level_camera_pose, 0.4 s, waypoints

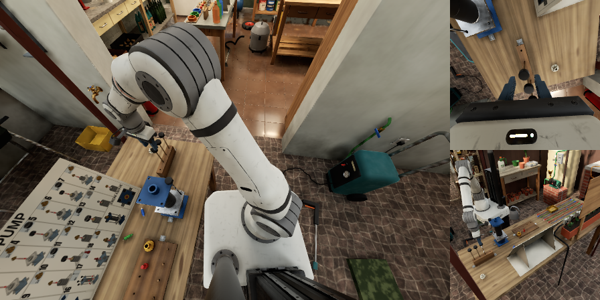R -330 557 362, 0 100 0, -94 0 35, 40. Base. Camera 788, 0 85 52, 100 0 0
R418639340500600500406500535040 B500500500

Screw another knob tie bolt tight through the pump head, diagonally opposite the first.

R418648340500600500406500535040
